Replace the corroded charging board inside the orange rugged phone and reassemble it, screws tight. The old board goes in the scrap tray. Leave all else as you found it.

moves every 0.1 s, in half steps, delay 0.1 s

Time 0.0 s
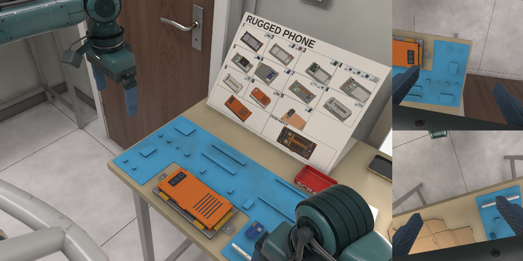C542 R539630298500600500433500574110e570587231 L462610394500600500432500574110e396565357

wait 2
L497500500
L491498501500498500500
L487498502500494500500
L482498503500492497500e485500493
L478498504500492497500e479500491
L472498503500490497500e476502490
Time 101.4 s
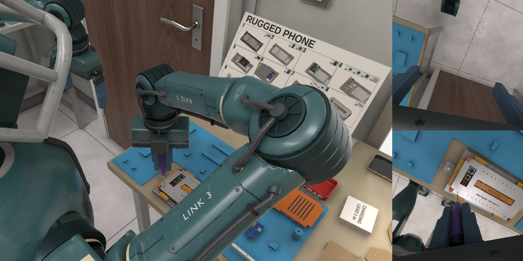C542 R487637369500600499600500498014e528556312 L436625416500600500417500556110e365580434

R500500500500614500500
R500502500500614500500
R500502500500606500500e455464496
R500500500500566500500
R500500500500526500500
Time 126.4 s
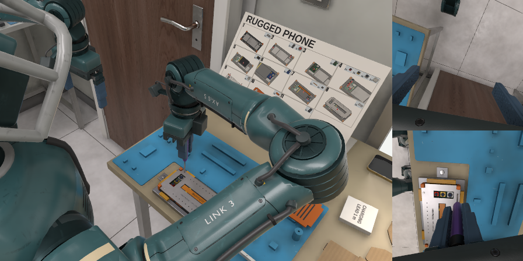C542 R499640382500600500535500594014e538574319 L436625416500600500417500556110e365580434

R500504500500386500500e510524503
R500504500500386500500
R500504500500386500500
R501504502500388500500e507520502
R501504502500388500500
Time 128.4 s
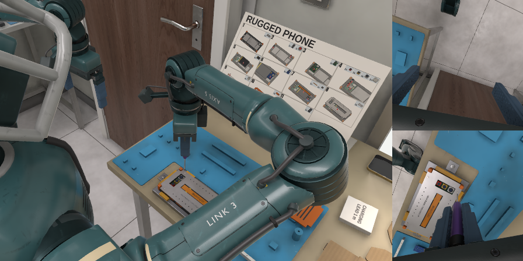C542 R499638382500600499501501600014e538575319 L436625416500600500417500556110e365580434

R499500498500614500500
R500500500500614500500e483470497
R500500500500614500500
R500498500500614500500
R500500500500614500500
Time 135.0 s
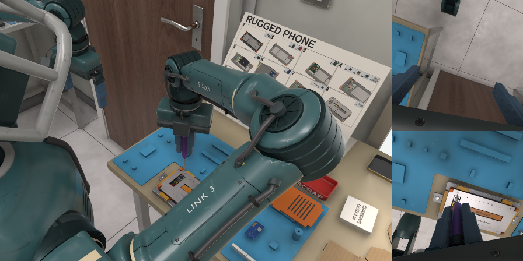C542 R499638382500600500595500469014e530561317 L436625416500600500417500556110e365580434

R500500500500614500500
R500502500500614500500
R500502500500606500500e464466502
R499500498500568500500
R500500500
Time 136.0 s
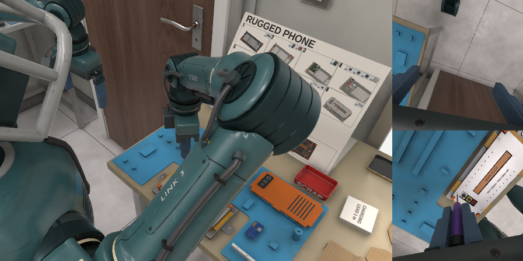C542 R499638382500600500511500401014e520551317 L436625416500600500417500556110e365580434

R500514500500518500500
R500510500500500500500
R500506500500456500500
R502506499498414501500
R502506499498392501500
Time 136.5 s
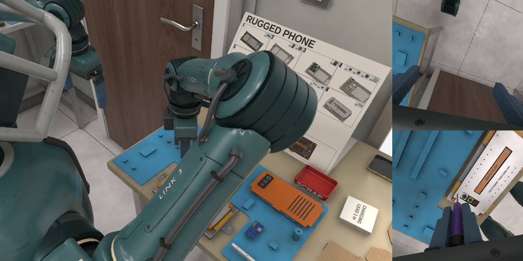C542 R499640382500600500512500401014e520552318 L436625416500600500417500556110e365580434

R502506499500388500500
R500506500500388500500e530532500
R500506500500388500500
R500506500500388500500
R502506499500388500500
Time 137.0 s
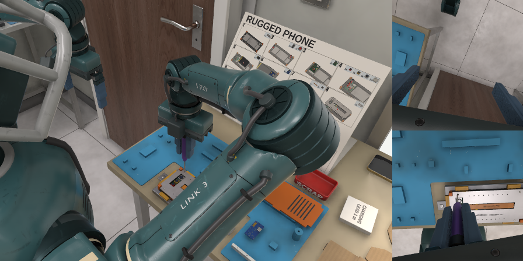C542 R499640382500600500589500455014e529560318 L436625416500600500417500556110e365580434

R502506499500388500500e521530502
R502506499500386500500
R502506499500386500500
R503506500499388498500
R503506500499388498500e514528505
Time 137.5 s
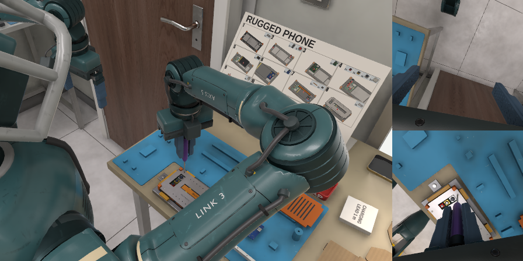C542 R499640382500600500586500552014e535568318 L436625416500600500417500556110e365580434

R503506500500388500500
R503506500500386500500
R501506502500388500500e511524505
R501504502500388500500
R501504502500388500500
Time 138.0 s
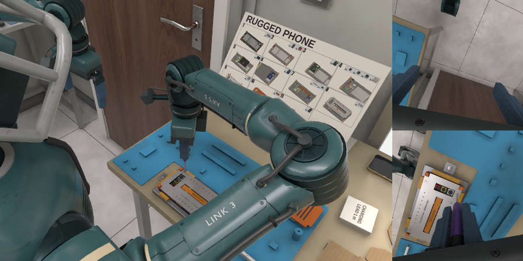C542 R499640382500600500501500600014e538575319 L436625416500600500417500556110e365580434

R500504500500388500500
R500504500500386500500e507520502
R500504500500388500500
R500504500500388500500
R501504502500388500500
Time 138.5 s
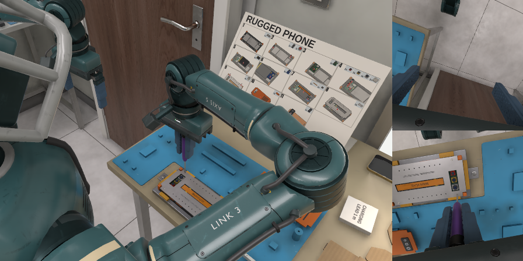C542 R499640382500600500416500554014e540581320 L436625416500600500417500556110e365580434

R501502502500396500500e506516501
R501494502500448500500
R502484499500508500500
R502484499500564500500
R500492500500596500500
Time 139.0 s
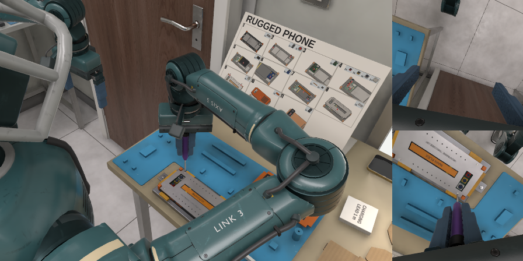C542 R499639382500600500400500496014e541583320 L436625416500600500417500556110e365580434

R500500500501612502500e494476495
R500500500501614502500
R500500500500612500500
R500500500500612500500
R500500500500614500500e489474495
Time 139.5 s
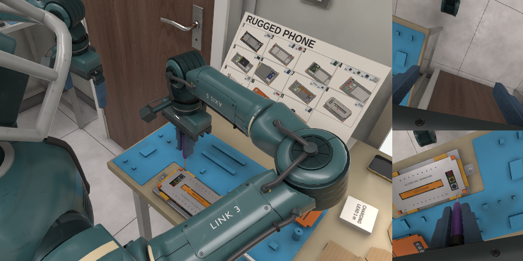C542 R499638382500600500442500582014e539578319 L436625416500600500417500556110e365580434

R499500498500616500500
R500500500500616500500
R500500500500612500500e486472495
R500500500500614500500
R500498500500614500500
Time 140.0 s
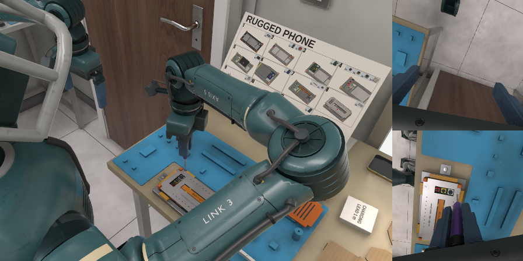C542 R499638382500600499541501591014e536571318 L436625416500600500417500556110e365580434

R500500500500614500500e482468496
R500500500500614500500
R500500500500612500500
R500500500500614500500
R500500500500616500500e473464497
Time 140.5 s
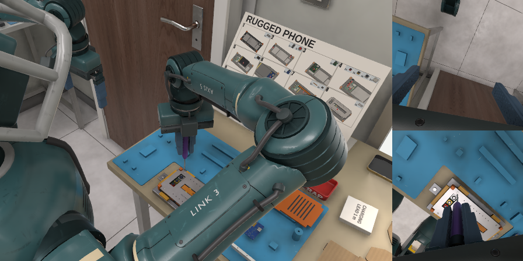C542 R499638382500600499598501521014e532563317 L436625416500600500417500556110e365580434

R500500500502616499500
R500500500502614499500
R500502500500612500500
R500502500498614501500
R500500500500606500500e460468502
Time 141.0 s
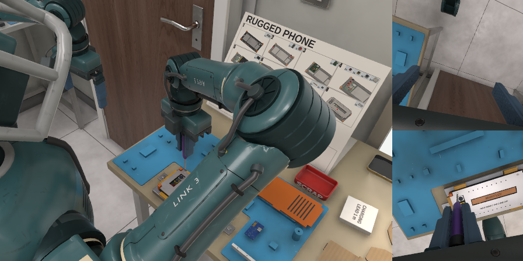C542 R499638382500600500558500419014e524555317 L436625416500600500417500556110e365580434

R500500500500568500500
hold
hold
R500500500500500500500
hold
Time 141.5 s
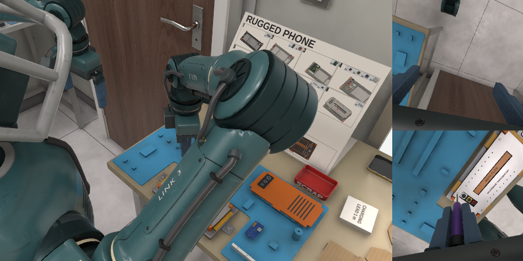C542 R499638382499600500511500401014e519550317 L436625416500600500417500556110e365580434

hold
R500506500500506500500
R497512500500510500500
R497512500
R500510500500494500500
R502506499500454500500
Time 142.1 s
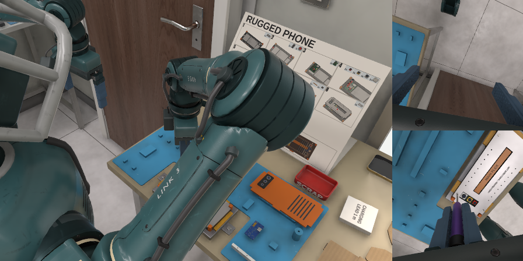C542 R498640382500600500507500400014e518550318 L436625416500600500417500556110e365580434

R502506499500412500500
R500506500500392500500
R501506502500388500500
R501506502500384500500e531534502
R503506500500384500500
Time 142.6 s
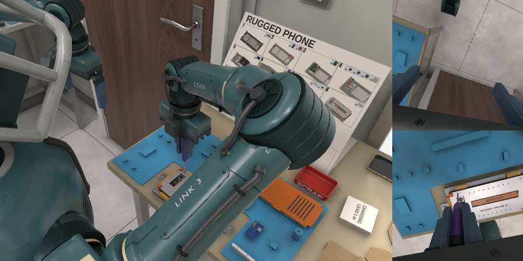C542 R499640382500600500578500437014e526557318 L436625416500600500417500556110e365580434

R502506499500384500500
R502506499500386500500
R500506500500386500500e522532503
R500504500498386501500
R502504499498384501500
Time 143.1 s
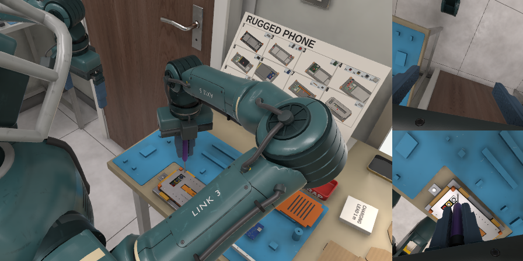C542 R499640382500600500597500525014e533565318 L436625416500600500417500556110e365580434

R503504500500384500500e517530503
R503504500500384500500
R500504500500384500500
R500504500500384500500e512526503
R500504500500386500500
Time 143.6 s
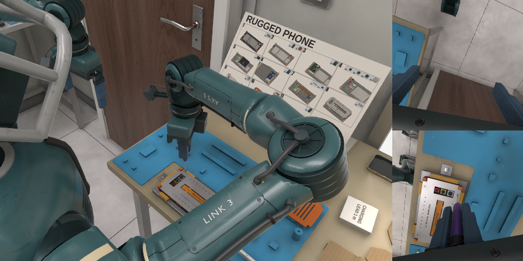C542 R499640382500600500517500599014e537573319 L436625416500600500417500556110e365580434

R503504500500384500500
R503504500500384500500e511528505
R501504502500386500500
R500504500500386500500e507520502
R500504500500386500500
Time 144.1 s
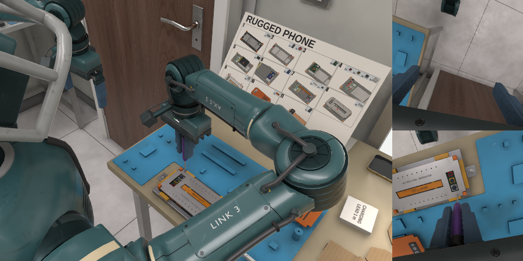C542 R499640382500600500423500564014e540579320 L436625416500600500417500556110e365580434

R500502500500394500500
R500492500500444500500
R500484500501508502500
R500484500500562500500e495476494
R500494500500596500500e492474496
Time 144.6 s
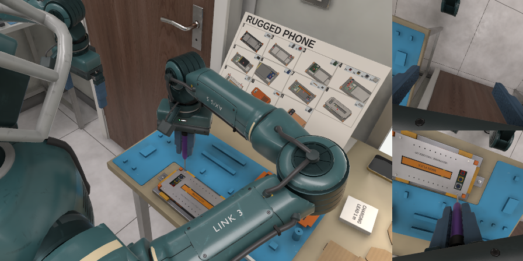C542 R499638382499600500403499526014e541582320 L436625416500600500417500556110e365580434

R501498502500610500500
R500500500500612500500
R502500499500612500500e491474494
R500500500501616502500
R500500500500614500500
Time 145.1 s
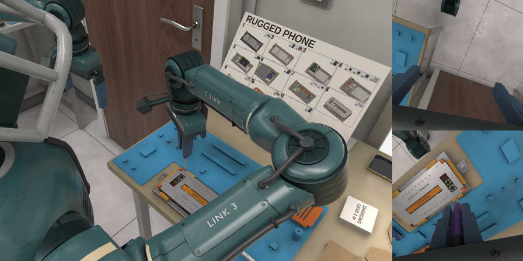C542 R499638382500600500470500595014e538576319 L436625416500600500417500556110e365580434

R500500500500614500500e486472498
R500500500500612500500
R499498498500614500500
R500500500500614500500e482470496
R500500500500614500500
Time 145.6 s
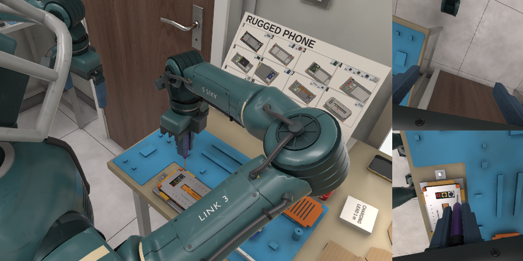C542 R499638382500600499567501574014e535569318 L436625416500600500417500556110e365580434

R500500500500616500500
R500500500500616500500
R500500500500614500500e473464497
R500500500500614500500
R499500498500614500500
